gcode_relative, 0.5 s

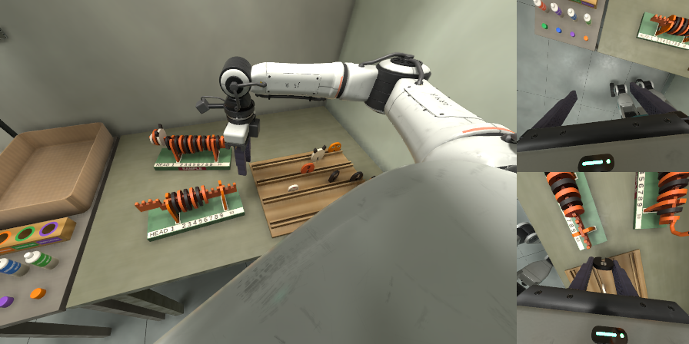R 471 -259 157, 0 -1 -100, 66 -75 1, 44. L 360 280 343, 0 0 -100, 0 -100 0, 128. Base. Head -38 49. Camera 131 -48 587, 51 -40 -76, -61 -79 0

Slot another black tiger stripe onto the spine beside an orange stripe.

T1 G91 G1 X8.1 Y61.3 Z8.7 A-0.2 B0.1 C20.4 S34.5
